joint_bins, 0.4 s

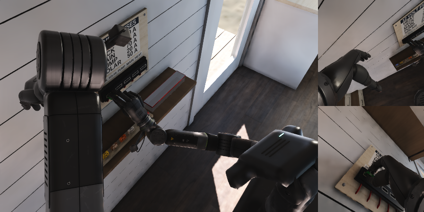R joints 41 20 -40 93 -99 -39 109, 646 -117 179, 100 -1 9, -9 12 99, 5, tips 16 37 124, 23 58 127, 6 56 125, -10 43 56, -22 42 51. L joints 156 23 -99 60 -71 101 -142, 454 151 504, 0 0 -100, -100 0 0, 96, tips 15 12 123, 21 -106 124, 4 -106 125, -13 -107 122, -28 -104 102. Torso joints 236. Base. Camera 127 289 906, 38 -51 -77, -79 -61 1

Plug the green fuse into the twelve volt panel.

126 129 128 132 129 128 125 48 128 121 128 128 135 128 128 136 128 128 127 130 128 128 130 128 128 128 128 128 128 128 255 128 128 128 128 128 128 128 128 128 128 128 128 128 128 128 128 128 128 128
